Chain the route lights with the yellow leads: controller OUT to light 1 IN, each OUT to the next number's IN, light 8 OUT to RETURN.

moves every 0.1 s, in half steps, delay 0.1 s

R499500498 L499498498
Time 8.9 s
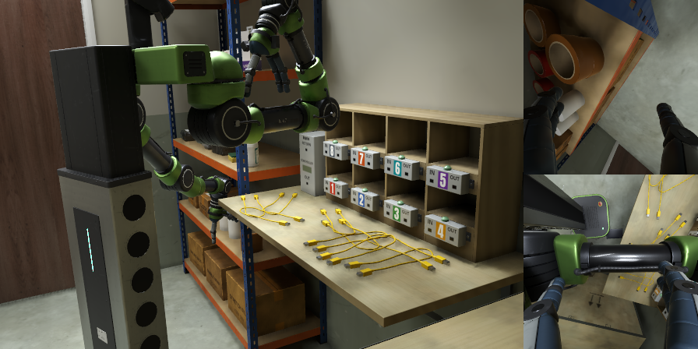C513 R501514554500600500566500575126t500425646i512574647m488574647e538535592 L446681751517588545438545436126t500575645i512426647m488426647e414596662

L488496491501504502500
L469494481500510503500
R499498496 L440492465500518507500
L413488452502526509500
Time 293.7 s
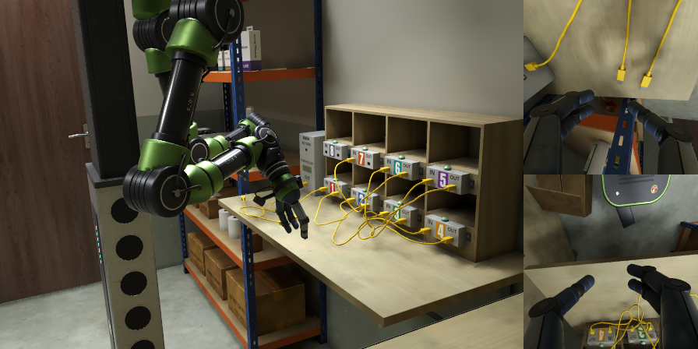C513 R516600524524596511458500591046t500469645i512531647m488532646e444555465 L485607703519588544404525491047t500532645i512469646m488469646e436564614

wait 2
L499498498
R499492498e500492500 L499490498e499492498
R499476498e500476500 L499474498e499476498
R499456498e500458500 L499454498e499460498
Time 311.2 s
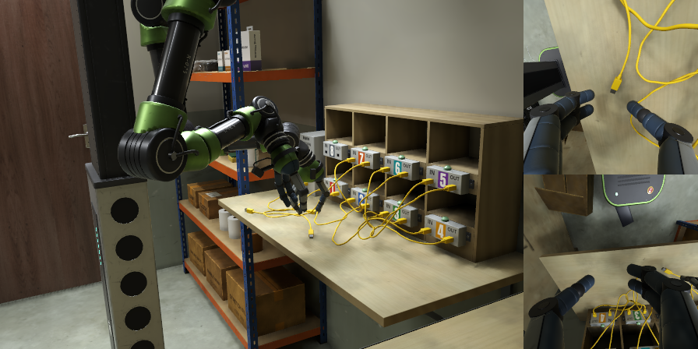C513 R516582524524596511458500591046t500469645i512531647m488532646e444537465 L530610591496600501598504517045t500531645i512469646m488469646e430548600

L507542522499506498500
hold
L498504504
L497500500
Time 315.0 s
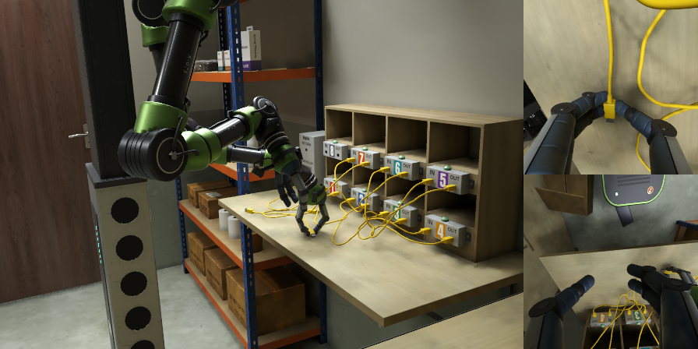C513 R517583524524596511458500591046t500469645i512531647m488532646e444537465 L532628594496600497599504510008t500513644i512489646m488487646e434547600

L489434508498478501500
L480418517496460501500
L473412537493442500500
L467418557493430500500t500479489i500519491m500519491
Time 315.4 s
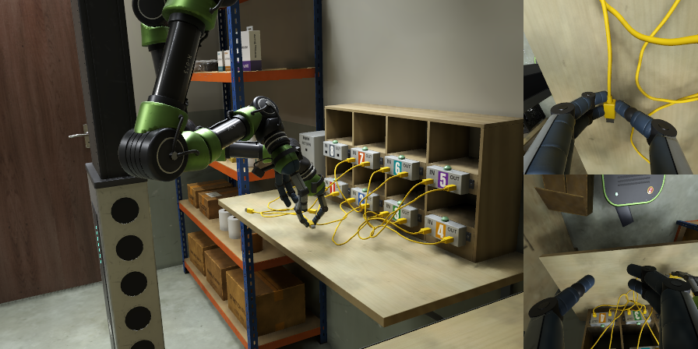C513 R517583524524596511458500591046t500469645i512531647m488532646e444537465 L531619596496600496598505520008t500513644i512489646m488487646e431548600

L466424579493424500500t500476487i500521490m500522490
L466430595493422500500t500474485i500523488m500524488
L470434604494422499500
L475436608494422499500
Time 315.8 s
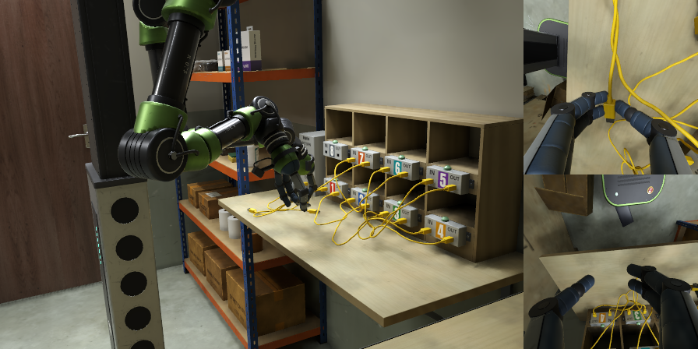C513 R516582524524596511458500591046t500469645i512531647m488532646e444537465 L526605607500599489581507559007t500512643i512489646m488487646e425548601

L488438605496422498500
L501438606495422496500
L519438603496422495500
L535438601496422495500
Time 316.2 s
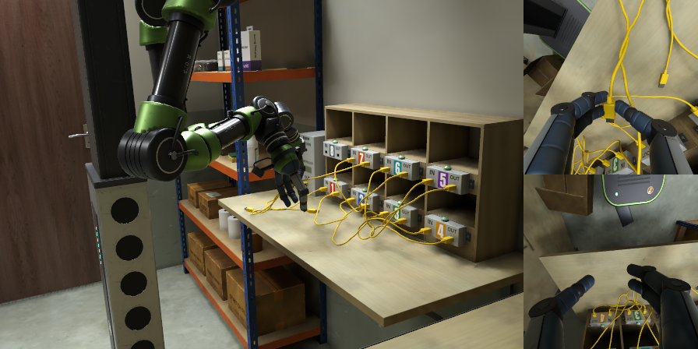C513 R516582524524596511458500591046t500469645i512531647m488532646e444537465 L523594625507599487546509588007t500512643i512489646m488487646e427548601

L548440596496422495500t500477488i500521490m500522490
L556444590496422495500t500474485i500523488m500524488
L565450581498422494500
L573458573501426494500t500477488i500521490m500522490
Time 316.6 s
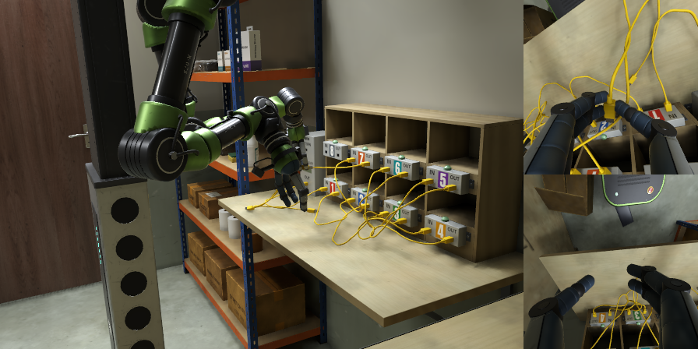C513 R516582524524596511458500591046t500469645i512531647m488532646e444537465 L531584642516598489502511599007t500512643i512489646m488487646e441546606

L579474561501438494500t500479490i500519491m500519491
L581488552502452496500t500482492i500516493m500517493
L570502541500470497500
L554506530t500479489i500519491m500519491
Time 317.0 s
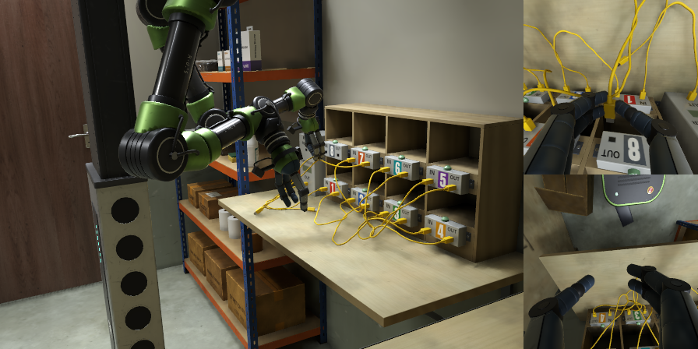C513 R517583524524596511458500591046t500469645i512531647m488532646e444537465 L543579652522597495467512594008t500512643i512489646m488487646e459541612

L531506515t500476487i500521489m500522490
L512502506t500474485i500523488m500524488
Lt500479489i500519491m500520491
Lt500482492i500516493m500517493
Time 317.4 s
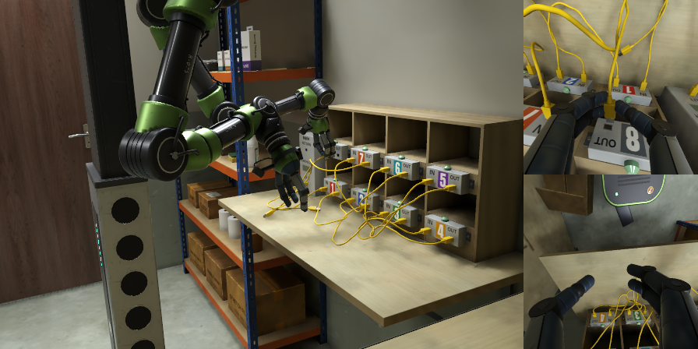C513 R517583524524596511458500591046t500469645i512531647m488532646e444537464 L553580657523597498458512590007t500512643i512489646m488487646e466537615

hold
hold
hold
hold
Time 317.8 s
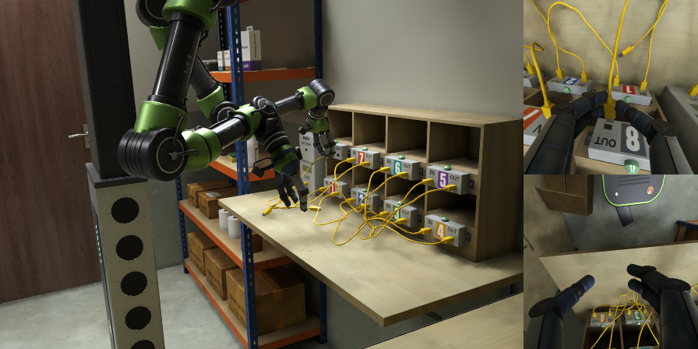C513 R516582524524596511458500591046t500469645i512531647m488532646e444537464 L552580657523597498458512590008t500513644i512489646m488487646e466537615

hold
hold
hold
hold
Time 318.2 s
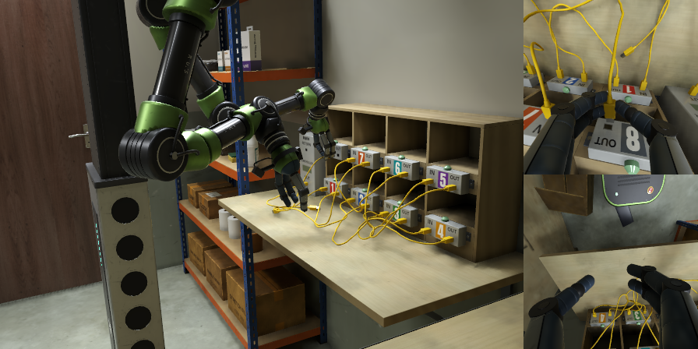C513 R517583524524596511458500591046t500469645i512531647m488532646e444537464 L553580657523597498459512590008t500513644i512489646m488487646e466537615

hold
hold
hold
hold
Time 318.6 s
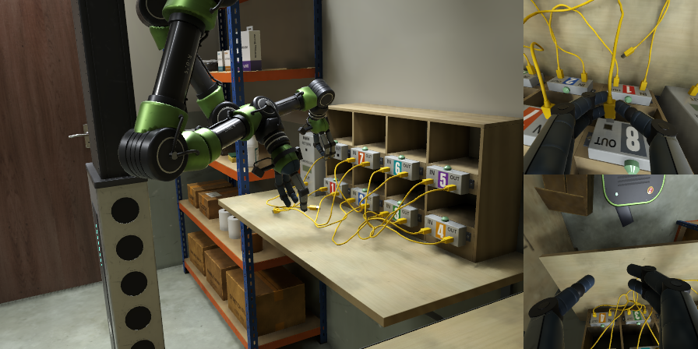C513 R517582524524596511458500591046t500469645i512531647m488532646e444537464 L552580657523597498459512590008t500513644i512489646m488487646e466537615

hold
hold
L504498505500510500500
L510498507500520500500
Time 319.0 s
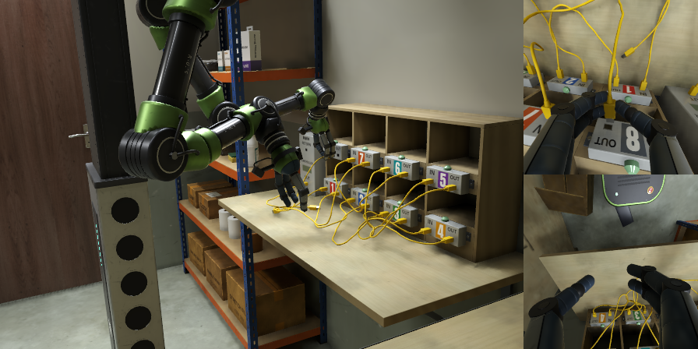C513 R517582524524596511458500591046t500469645i512531647m488532646e444537464 L552580657523597498459512590008t500513644i512489646m488487646e466537615

L513498511500522500500
L513498508
L512498506499506498500
L512498506
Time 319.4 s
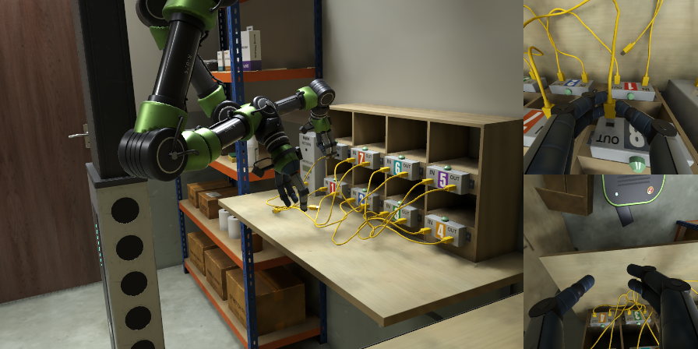C513 R517582524524596511458500591046t500469645i512531647m488532646e444537465 L554580658523597495467512594008t500513644i512489646m488487646e467536616

L509498506
L508498504
L505498504
L504498502t500480490i500518491m500518492
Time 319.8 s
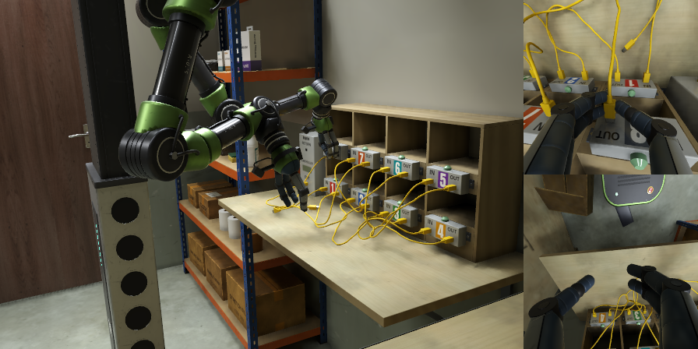C513 R517582524524596511458500591046t500469645i512531647m488532646e444537464 L556580660523597494469513594008t500513644i512489647m488487646e469535617

Lt500477488i500520490m500521490
Lt500475486i500522489m500523489
Lt500474485i500523488m500524488
hold
